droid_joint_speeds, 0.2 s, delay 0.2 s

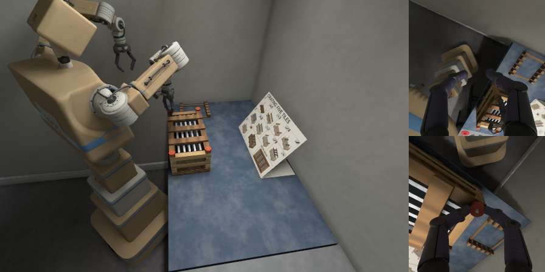R joints 112 3 -118 90 -63 21 99, 397 -100 172, -1 0 -100, 21 98 0, 21, tips 0 -19 145, 0 19 146. L joints 141 20 -121 99 -72 44 -36, 380 209 350, 0 0 -100, 94 -34 0, 34, tips 0 26 146, 0 -25 146. Torso joints 540. Base. Camera -229 -816 821, 60 43 -68, 60 -80 2

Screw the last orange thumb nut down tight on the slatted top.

[-0.06, 0.03, 0.10, -0.02, -0.11, -0.05, 0.47, 0.95, 0.000, 0.000, 0.000, 0.000, 0.000, 0.000, 0.00, 0.00, 0.00, 0.00, 0.00, 0.00, 0.00, 0.73, 0.000, 0.000, 0.000, 0.000, 0.000, 0.000, 0.000, 0.000, 0.000, 0.00]
